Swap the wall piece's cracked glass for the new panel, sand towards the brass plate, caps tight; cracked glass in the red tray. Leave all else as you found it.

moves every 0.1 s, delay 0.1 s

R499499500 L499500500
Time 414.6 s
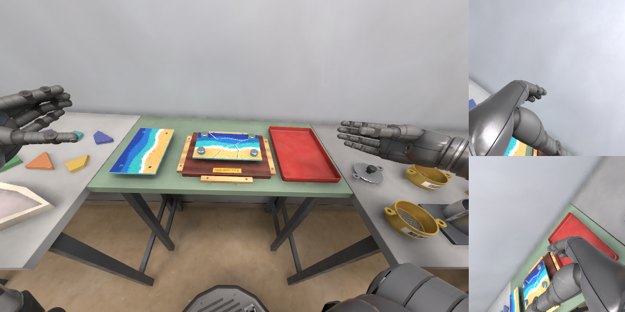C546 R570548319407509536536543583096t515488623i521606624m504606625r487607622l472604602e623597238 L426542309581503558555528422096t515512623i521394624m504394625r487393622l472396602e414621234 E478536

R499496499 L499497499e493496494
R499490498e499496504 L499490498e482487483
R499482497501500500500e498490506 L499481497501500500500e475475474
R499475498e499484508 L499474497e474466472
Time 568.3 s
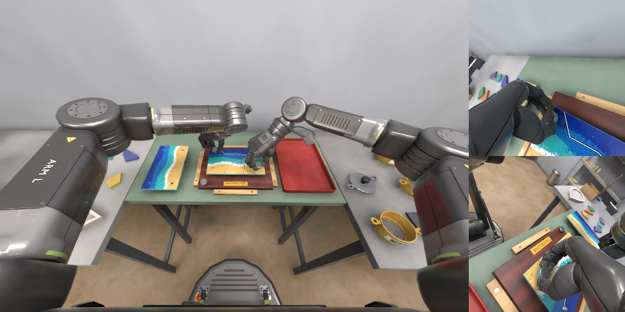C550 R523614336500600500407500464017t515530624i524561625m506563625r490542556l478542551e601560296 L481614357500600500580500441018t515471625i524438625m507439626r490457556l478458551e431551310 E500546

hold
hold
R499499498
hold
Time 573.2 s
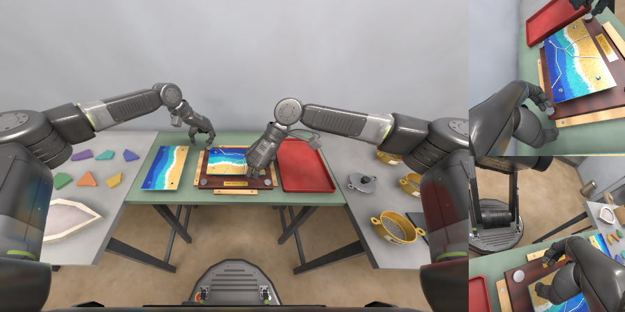C550 R522611326509598520428520434036t515522624i524572625m507572625r490541563l478541557e601555297 L465611361480598498406480474036t515479624i524428625m506428625r490459563l478460557e402552300 E500546

R468498502519465488500r500500502e455485521 L472498466495515526500
R469499502518466488500r500500502l501500501e454486518 L474501467495514525500r500500502l501500501
R470499503517466488500e456486514 L476504470495513523500
R474501503515470490500 L482510477496510517500
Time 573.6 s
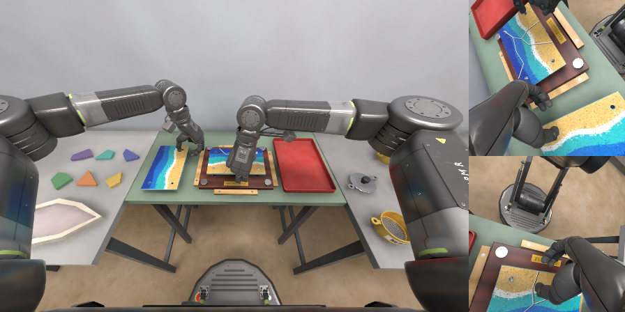C550 R509610329509587548471548418036t515521624i524572625m507572625r490540566l478540558e583548305 L453611349448586499415448493036t515479624i524428625m506428625r490459566l479460559e402544299 E500546

R481503502511478493500l500499501 L491515488498505509500l500501501
R489505500507487496500 L498515495499502504500
R496502500504494498500 L501508498
hold
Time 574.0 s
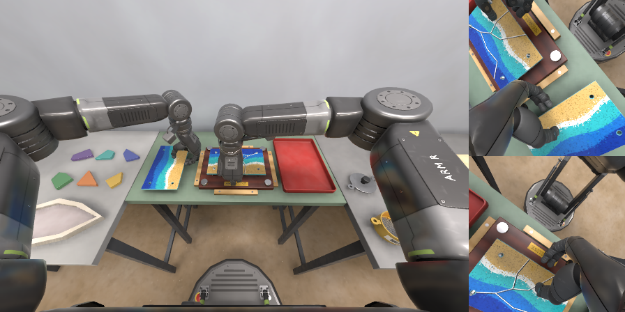C550 R502612331502579561498561421036t515521624i524572625m507572625r490540566l478539559e572546309 L449616345438579501421438501036t515479624i524428625m506427625r490459566l479461560e403544299 E500546

L501499499
L501499499
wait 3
R502500499 L502499499
hold
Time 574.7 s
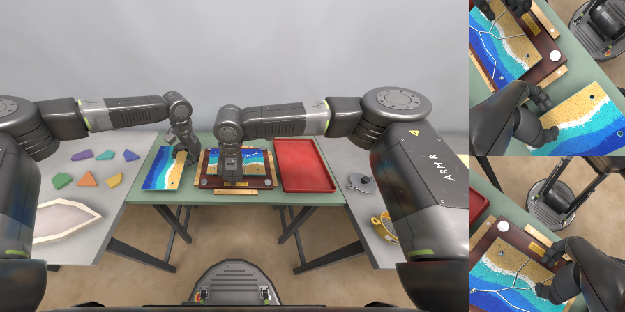C550 R502612331501579562499562421036t515521624i524572625m507572625r490540566l478539560e572546309 L449616345438579501421438501036t515479624i524428625m506427625r490459566l479461560e403545300 E500546

hold
hold
R501505499
R501511500
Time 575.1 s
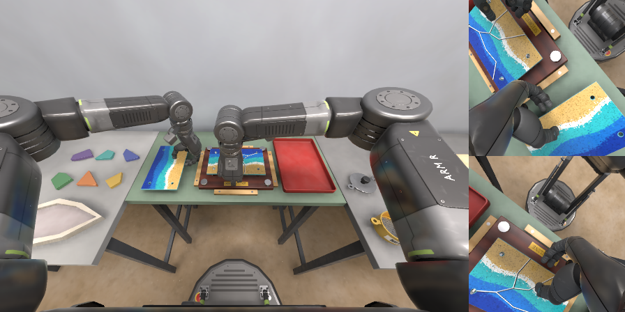C550 R502612331501579562499562421036t515521624i524572625m507572625r490540566l478539560e572546309 L449617345438579501421438501036t515479624i524428625m506427625r490459566l479461560e403545300 E500546

R501515500
R501514501
R501511505502500500500
R501508510504500500500 L501498499
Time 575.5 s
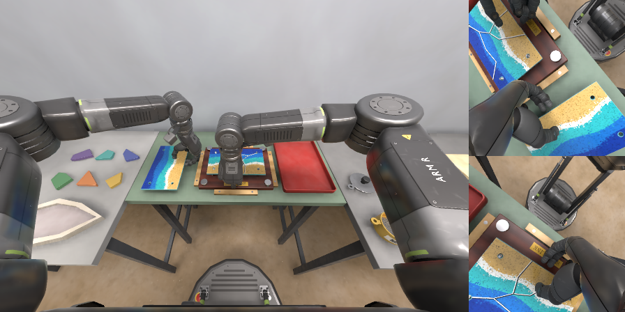C550 R502618331502579562499562421036t515521624i524572625m507572625r490540566l478539560e571549309 L449617345438579501421438501036t515479624i524428625m506427625r490459566l479461560e403545300 E500546

R501505511508500500500
R501502510511500500500
R501500506515500500500
R501498503516500500500e498493500
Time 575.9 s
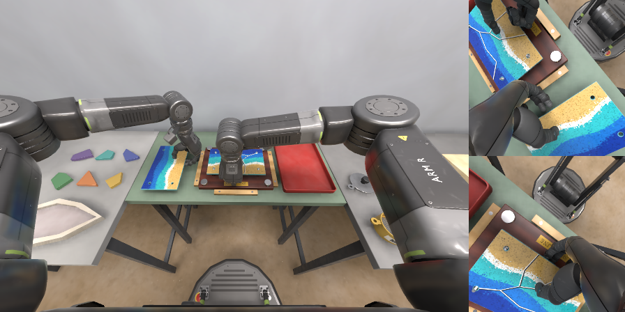C550 R502620336502571570499570429036t515521624i524572625m507572625r490540566l478539560e571550309 L449616345438579501421438501036t515479624i524428625m506428625r490459566l479461560e403545300 E500546

R501498501511500500500
hold
hold
hold
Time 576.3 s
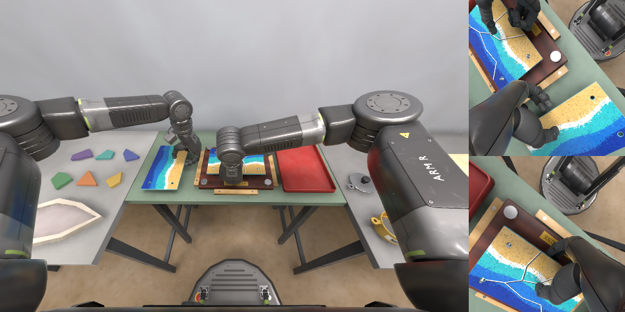C550 R502619337502562579499579438036t515521624i524572625m507572625r490540566l478539560e571548309 L449616345438579501421438501036t515479624i524428625m506427625r490459566l479461560e403545300 E500546

R501499499501500500500t500505500i500495500m500495500
R501499499503500500500
R501500498504500500500i500495500m500495500
R500500498504500500500t500504500i500501500m500495500
R500499499504500500500t500503500m500495500
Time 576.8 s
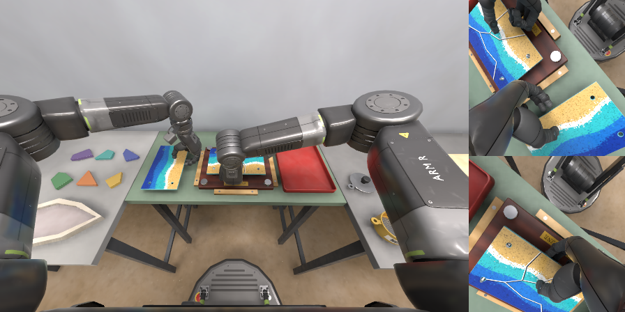C550 R502619337502559581499581441027t515526624i524569626m506567625r490540566l478539560e571548309 L449616345438579501421438501036t515479624i524428625m506427625r490459566l479461560e403545300 E500546

R501499499504500500500t500503500m500495500
R501499499503500500500t500504500m500495500
R501499499503500500500t500504500m500500499
R501499499504500500500t500504500m500501499
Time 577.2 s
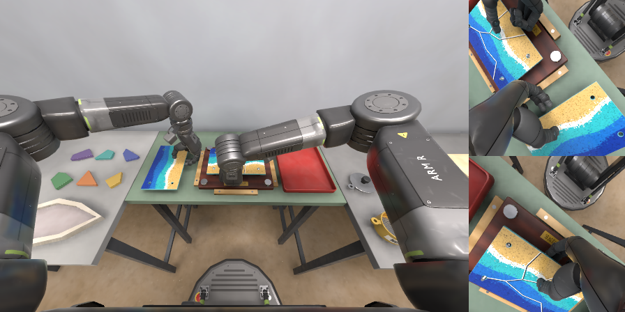C550 R502619337502555583499583445022t515530624i524571625m507563626r490540566l478539560e570548309 L449616345438579501421438501036t515479624i524428625m506427625r490459566l479461560e403545300 E500546

R501499499504500500500t500504500
R501500498503500500500
Rt500503500
R501500498501500500500t500503500
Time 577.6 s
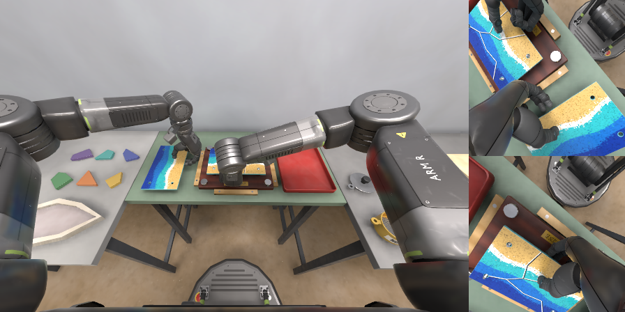C550 R502619337502551586499586449018t515534624i524571625m507565625r490540566l478539560e570548309 L449616345438579501421438501036t515479624i524428625m506427625r490459566l479461560e403545300 E500546

R500499499501500500500t500503500
R500499499502500500500t500503500
Rt500503500
Rt500503500
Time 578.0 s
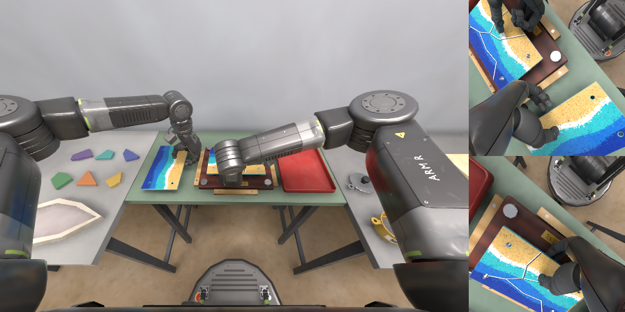C550 R502619337502550587499587450015t515538624i524571625m507565625r490540566l478539560e569548309 L449616345438579501421438501036t515479624i524428625m506427625r490459566l479461560e403545300 E500546

R501499499501500500500t500503500
Rt500503500
R501499499502500500500i500499500
Rt500506498i499495499m500496499r500500499l501500499
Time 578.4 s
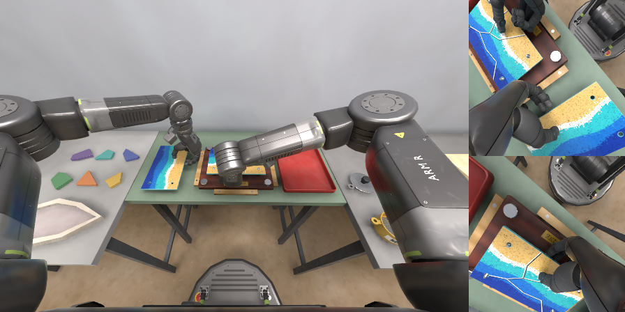C550 R502619337502549587499587451011t515541624i524571625m507565625r490540566l478539560e569548309 L449616345438579501421438501036t515479624i524428625m506427625r490459566l479461560e403545300 E500546

R501499499503500500500t500502500i500497500m500498500r500500499l501500500
R501500498508499500500i500495500m500501500
R501500497514499500500t500498500i500496500m500501500
R501498497517500500500t500498500i500495500
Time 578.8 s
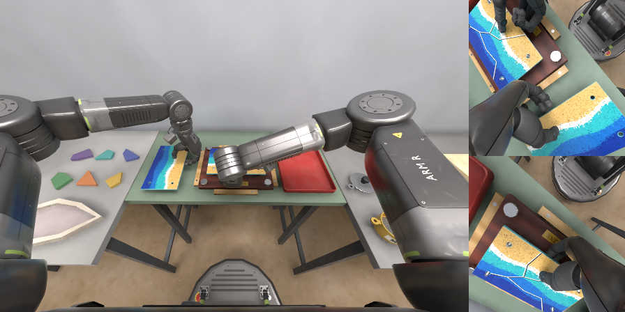C550 R502619337502542591500591458007t515543624i524566625m507564625r490540566l479539559e569548309 L449616345438579501421438501036t515479624i524428625m506427625r490459566l479461560e403545300 E500546

R502497499519501500500t500499500i500499500m500499500
R502497500520500500500t501511496i499495498m499494498r500500499l500500499
R502497501520500500500t502521491i498490497m499490496r500500497l500500497e487511501
R502496501519500500500t503526487i498487495m499488494e491517501
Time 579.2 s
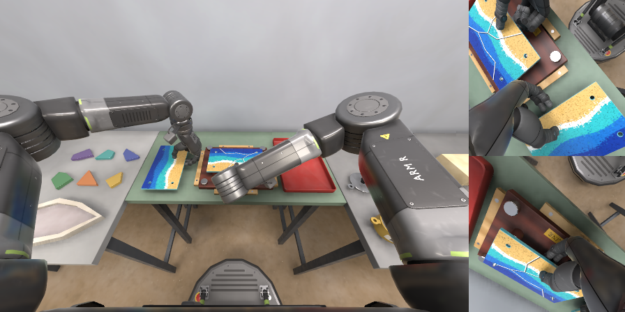C550 R502617337502519598500598481002t515545623i523563625m506563625r490540565l479539559e565549310 L449616345438579501421438501036t515479624i524428625m506427625r490459566l479461560e403545300 E500546

R502495501518500500500t503523489r500500497e492516501
R502494501516500499500i499489496m499488495r500500497l501501498e491511501
R502492502513501499500l501501498
R502489502508501500500t503523488r500500497l501501498
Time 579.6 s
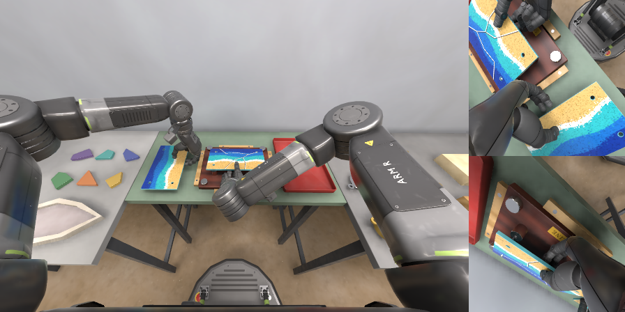C550 R502615337501499600500600501001t515546623i523562624m506562624r490540561l479540556e562555310 L449616345438579501421438501036t515479624i524428625m506427625r490459566l479461560e403545300 E500546

R502486502r500500497l500500498
R502482502
R502481502500500500500m500489495r500501498l500500498 L501499499
R502487500
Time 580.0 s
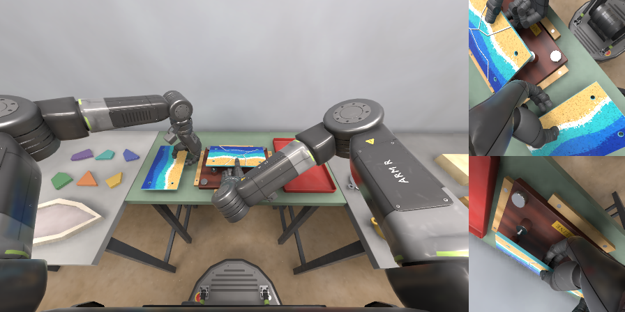C550 R503610337502495600500600505001t515546623i524562624m506562624r490540559l479540553e561553310 L449616345438579501421438501036t515479624i524428625m506427625r490459566l479461560e403545300 E500546

R501493500
R501496499i498490497r499501499l500501499
hold
R501498499
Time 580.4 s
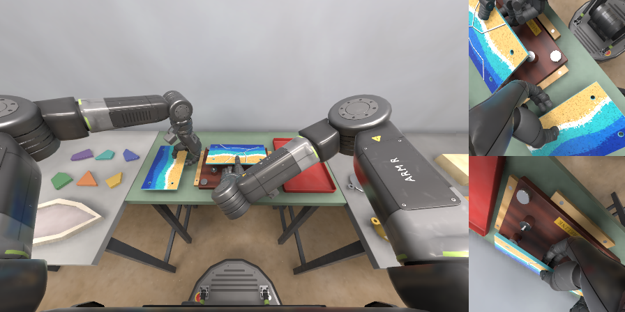C550 R503608337502495600500600505001t515546623i523562624m506562624r490541557l479541552e563551310 L449616345438579501421438501036t515479624i524428625m506427625r490459566l479461560e403545300 E500546

R501494499t503524488r500501499l500501499
R501485499
R506478501501503500500
R516478503501507501500
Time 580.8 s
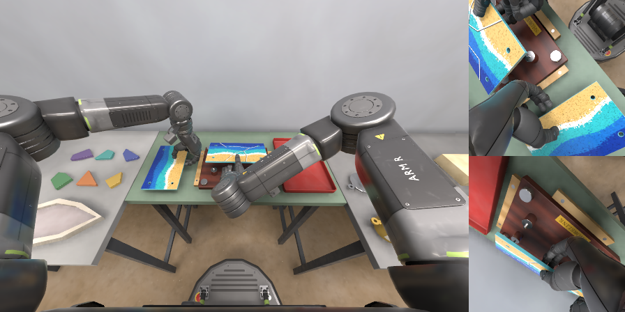C550 R503605337502496600500600504001t515546623i523562624m506562624r490542556l478542551e563550310 L449616345438579501421438501036t515479624i524428625m506427625r490459566l479461560e403545299 E500546

R530484506500513501500
R542491509499519502500
R550495512499522502500
R553497513499524502500
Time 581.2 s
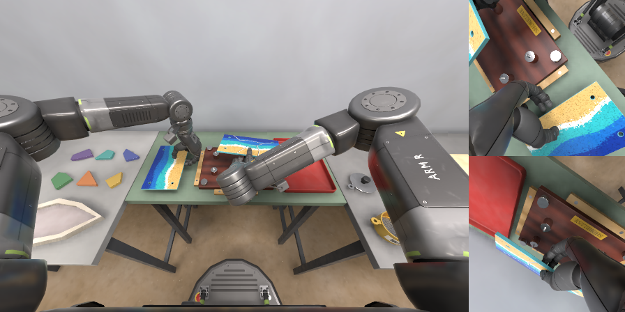C550 R516600340521497598499600503001t515546623i523562624m506562624r490542556l478542551e569547309 L449616345438579501421438501036t515479624i524428625m506427625r490459566l479461560e403545300 E500546

R552498512499526502500
R550499512499530502500e514495496
R545499512498532502500e507487497 L500502499
R539498512498533503500e497484499 L499507499
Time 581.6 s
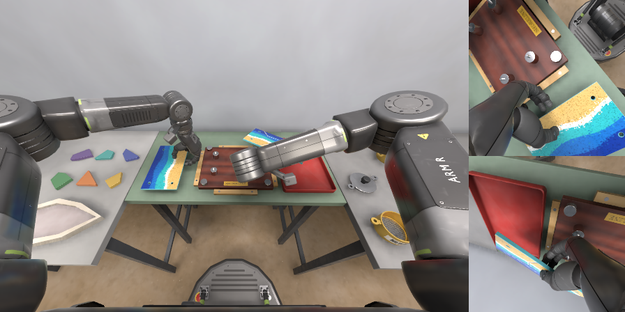C550 R537600345555501583497600501001t515546623i523562624m506562624r490542556l478542551e578547307 L449616345438578501422438501036t515479624i524428625m506427625r490459566l479461560e403545299 E500546

R532499510498533503500e492484500 L499513499e501505501
R528499509498533503500e488490502 L498516498
R526497510498533503500e490490501 L496512499500501500500
R525500509498532503500e490497502 L491511498500501502500
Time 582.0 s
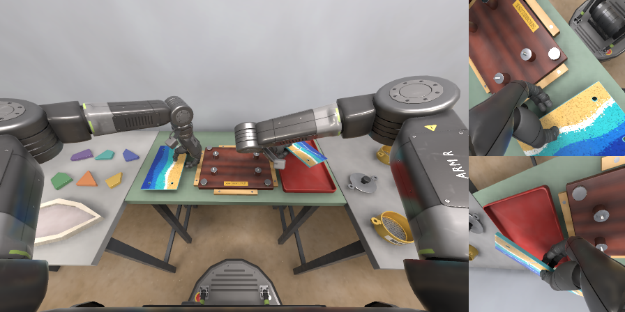C550 R551600348586506551493600500001t515546623i523562624m506562624r490542556l478542551e577541306 L449621345438578501422438501036t515479624i524428625m506427625r490459566l479461560e403546300 E500546

R524498509499530502500e492501502 L488505499500500506500
R522499508498527502500e495507502 L489503499500500510500
R519499507498522502500 L493500499500500513500
R516499505499517501500 L495498499501500516500
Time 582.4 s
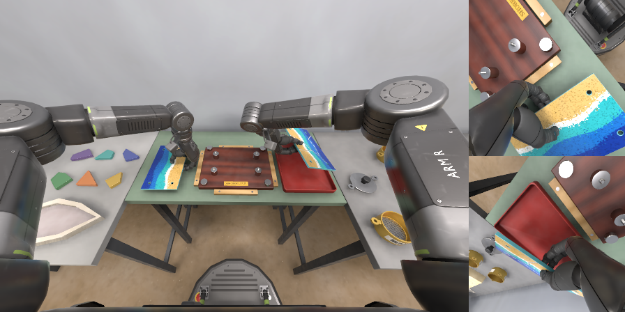C550 R561601350599511513489599500001t515546623i523562624m506562624r490542556l478542551e574541307 L444624345431573501427431502036t515479624i524428625m506427625r490459566l479461560e404547300 E500546

R511499503500511500500t502524487m500489496r500501499 L497498499501500514500
R505499500500505500500
R501498499
hold
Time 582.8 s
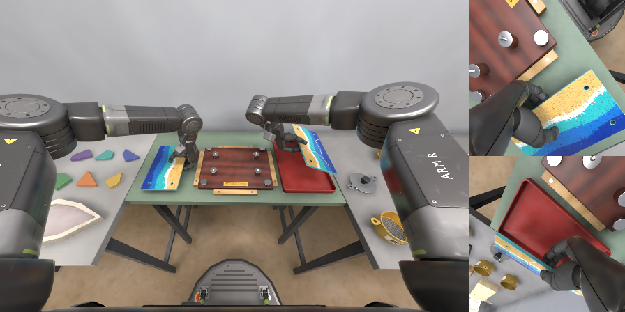C550 R565601351599512499488599501001t515546623i523562624m507563624r490543556l478542551e573544307 L442623345421561502439421501036t515479624i524428625m506427625r490459566l479461560e409546303 E500546

hold
hold
R500498499500500499500
L500499498
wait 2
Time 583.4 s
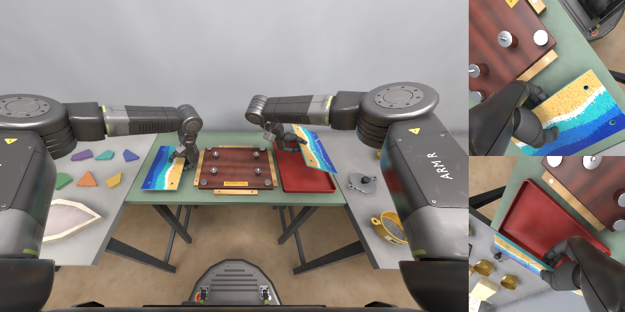C550 R565601351599512499488599500001t515546623i523562624m507563624r490543556l478542551e573544308 L443623345421562502438421501036t515479624i524428625m506427625r490459566l479461560e409546303 E500546

hold
R502509500500501505500 L500499499500500502500t500497500i500502500m500502500
R504519502500502510500 L500500499500500503500t500495500i500504500m500504500
R505521501500502509500 L501500499500500504500t500495500m500504500
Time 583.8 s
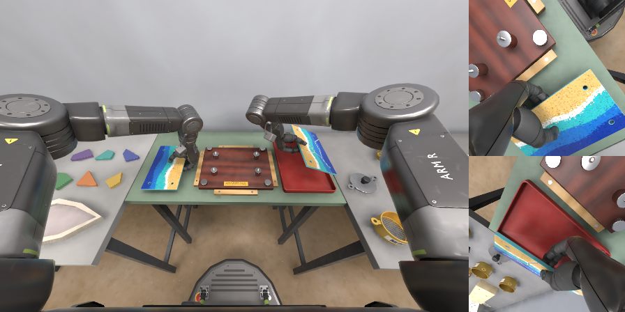C550 R565604351599516499484599500001t515546623i523562624m507563624r490543556l478542551e574544308 L443624345420561502439420501034t515477624i524429625m506428625r490459566l479461560e410546303 E500546

R504516500500501506500 L501499499500500504500t500495500i500499500m500504500
R502513499500500504500 L500499499500500503500t500496500i500497500m500504500
R501512499500499503500 L500499499500500503500t500496500m500504500
R501509498500500502500 L500499498500500503500t500496500m500504500
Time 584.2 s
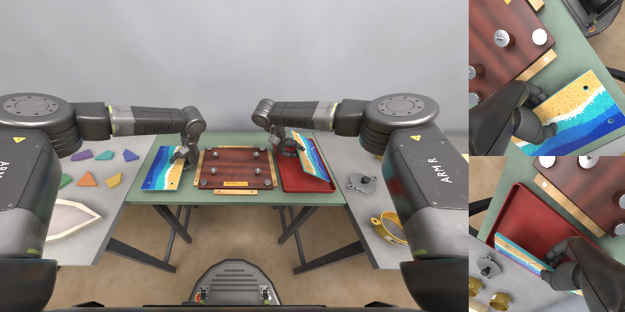C550 R566611352597525497475597500001t515546623i523562624m507563624r490543556l478542551e577548307 L442624345418557502443418501026t515471624i524428625m506434625r490459566l479461560e412546304 E500546

R501506499 L500499498500500504500t500496500m500505500
R501505499 L500499499500500504500t500496500m500499500
R500505499500500500500 L501500499501500504500t499496500m500499500
R499504498500499504500 Lt499496500
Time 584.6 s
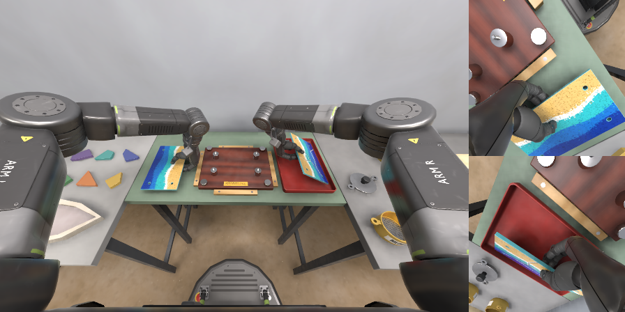C550 R566615352596527497473596500001t515546623i523562624m507563624r490543556l478542551e578551307 L442624344415552502448415501021t516467624i524428625m507435626r490459566l479461560e414546305 E500546

R498503499501499509500 L500499499500500502500t500496500
R498502499501500512500e513497496 Lt500496500
R498502499500501512500 L500499499500500501500t500496500
R499502499500500512500 L500499499500500501500t500496500
